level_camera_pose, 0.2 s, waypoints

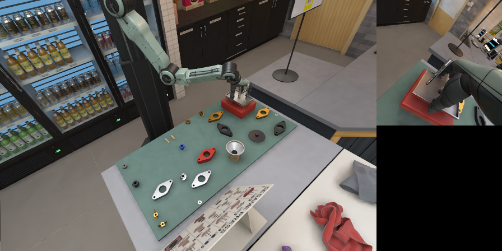R 229 730 926, -5 100 1, 79 3 62, 111, tips 18 12 152, 33 117 151, 5 166 137, -16 118 146. Base. Camera 1685, -7 72 69, 100 10 0
R557683481495600501579503562111t500500500i500500500m500500500r500500500 B500500500

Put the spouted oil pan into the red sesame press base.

R557684481496600501578502563096t501532499i498479502m501499500r500491501
